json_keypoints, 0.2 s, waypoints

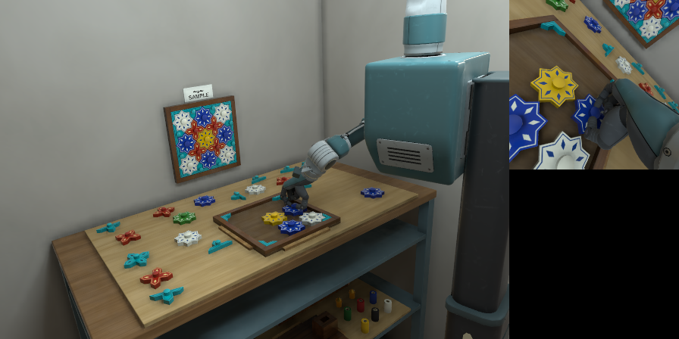R 488 -125 32, 0 2 -100, 100 -2 0, 9, tips 18 31 106, 18 63 108, 6 45 63, -10 43 56, -22 42 51. Base. Camera -249 774 580, 67 -66 -33, -72 -69 -8
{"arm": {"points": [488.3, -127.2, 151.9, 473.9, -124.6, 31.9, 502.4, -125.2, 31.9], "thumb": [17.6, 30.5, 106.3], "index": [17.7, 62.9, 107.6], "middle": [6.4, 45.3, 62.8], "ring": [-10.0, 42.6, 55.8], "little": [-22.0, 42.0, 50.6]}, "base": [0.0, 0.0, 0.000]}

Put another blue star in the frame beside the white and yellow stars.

{"arm": {"points": [488.0, -126.6, 148.6, 477.9, -124.1, 28.7, 497.9, -124.5, 28.6], "thumb": [17.6, 36.7, 103.5], "index": [19.1, 55.9, 104.5], "middle": [6.5, 44.5, 62.6], "ring": [-10.5, 42.1, 56.4], "little": [-21.6, 42.0, 50.5]}}
